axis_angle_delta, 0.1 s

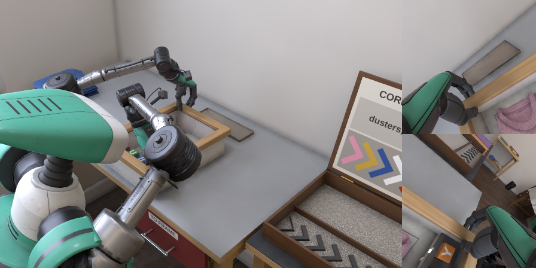R 422 97 105, -4 9 -100, 23 -97 -9, 22, tips 15 29 125, 25 67 125, 7 67 125, -10 43 56, -22 42 51. L 662 361 105, -9 0 -100, -96 -25 9, 22, tips 15 -27 125, 24 -64 125, 8 -64 125, -10 -43 56, -22 -42 51. Base. Camera 17 -792 873, 44 70 -56, 86 -52 2

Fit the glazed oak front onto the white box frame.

right position: -0.1 -0.1 -0.2; rotation: 0.67 0.23 0.71 0.2; gripper: 0.8; thumb: 0.0 3.2 -1.3; index: -0.2 -1.3 -0.4; middle: -0.2 -1.4 -0.6; ring: 0.0 0.0 0.0; little: 0.1 0.0 0.0
left position: 0.0 0.0 -0.2; rotation: 0.18 0.55 -0.82 0.1; gripper: 0.8; thumb: 0.3 -3.2 -1.3; index: -0.3 1.6 -0.5; middle: -0.1 1.3 -0.5; ring: 0.0 0.0 0.0; little: 0.0 0.0 0.0
